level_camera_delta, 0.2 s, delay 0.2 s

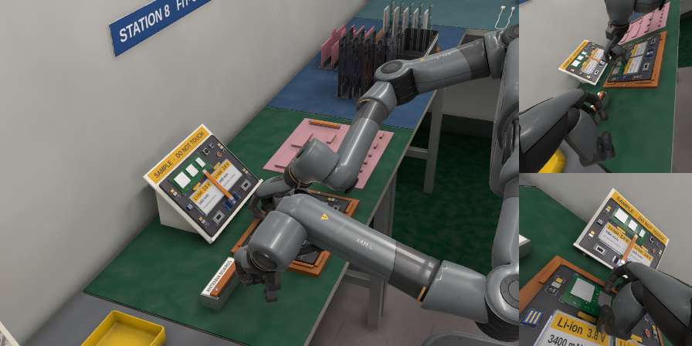R -12 852 1142, -1 100 1, -82 -1 57, 10, tips 16 28 106, 26 65 108, 6 44 64, -14 43 57. L -31 793 851, 0 100 1, 42 0 -91, 9, tips 17 -28 107, 26 -64 109, 6 -44 74, -13 -40 66. Base. Camera 869, -3 53 85, 100 5 0

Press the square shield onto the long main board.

R500493500500500500502t500499500i500502500m500500504r500499503 L500500500500500500501t500500500i500500500m500500500r500500500 B500500500
